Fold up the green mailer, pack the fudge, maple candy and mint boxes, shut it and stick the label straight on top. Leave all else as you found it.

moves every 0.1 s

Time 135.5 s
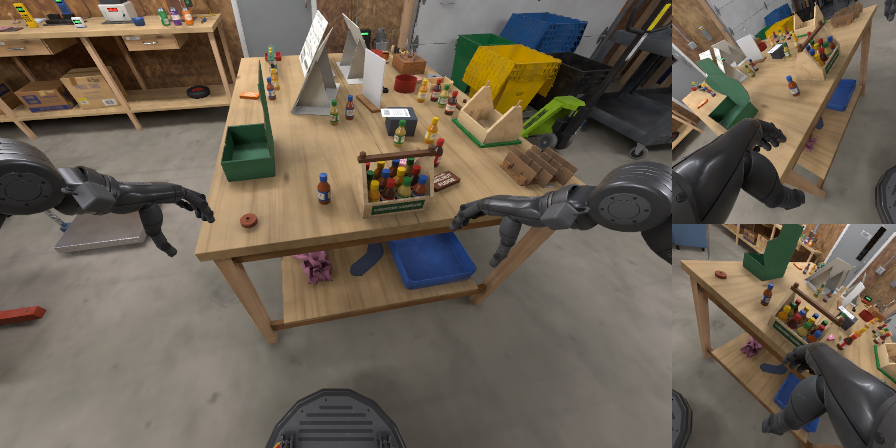C548 R569598327484598493457500590086t515497625i521597626m504597625r488598622l472598606e635566249 L429590326516599493458500409076t515499624i522408625m504408625r488407622l472406608e364561248 E500546

B510425538
B510425539
B510426539
B511425539
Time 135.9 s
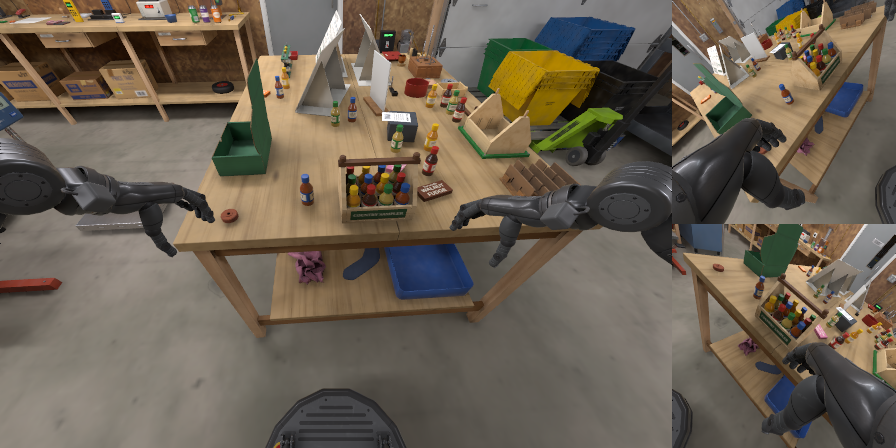C548 R569598327484598493457499590086t515497625i521597626m504597625r488598622l472598606e634566249 L429590326516599493458500409076t515499624i522408625m504408625r488407622l472406608e364561248 E500546

B510426538
B510427538
B509429538
B510430537
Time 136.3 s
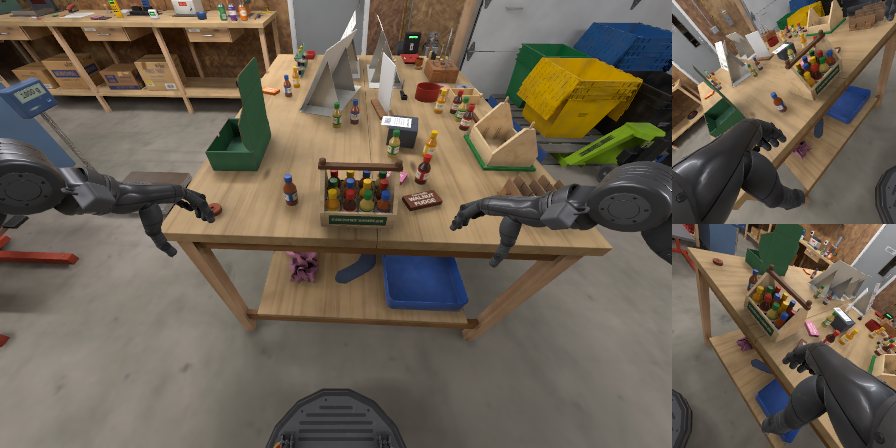C548 R569598327484598493457499590086t515497625i521597626m504597625r488598622l472598606e634566249 L429590326515599493458500409076t515499624i522408625m504408625r488407622l472406608e363561248 E500546

B509430536
B509432535
B508435533
B508436533
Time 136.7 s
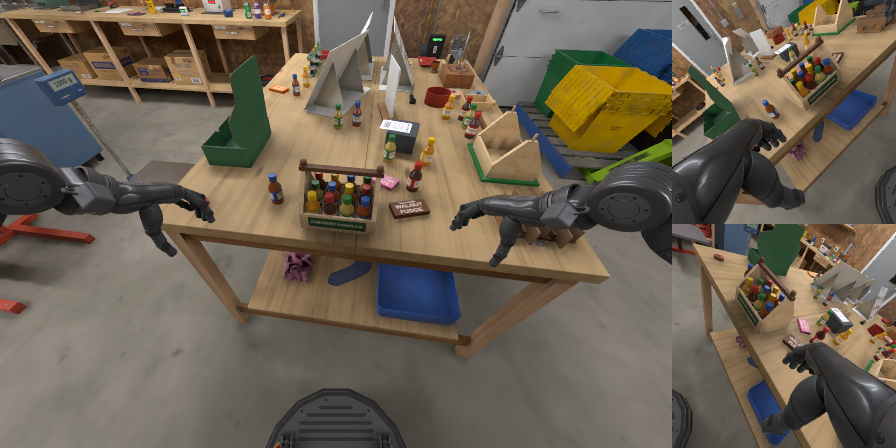C548 R569598327484598493457499590086t515497625i521597626m504597625r488598622l472598606e634566249 L429590326515599493458500409076t515499624i522408625m504408625r488407622l472406608e363561248 E500546

B508438532
B508440531
B507443529
B507446528
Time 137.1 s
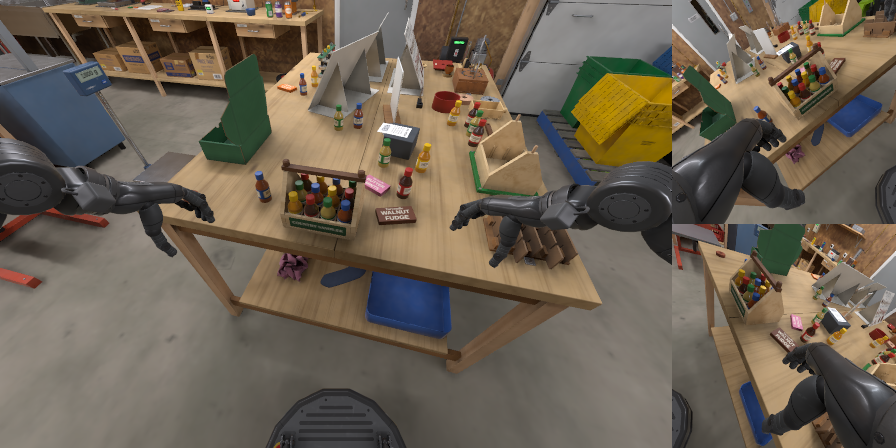C548 R569598327484598493457499590086t515497625i521597626m504597625r488598622l472598606e634566248 L429590326516599493458500409076t515499624i522408625m504408625r488407622l472406608e363561248 E500546

B507449527
B506451526
B505454524
B505458522
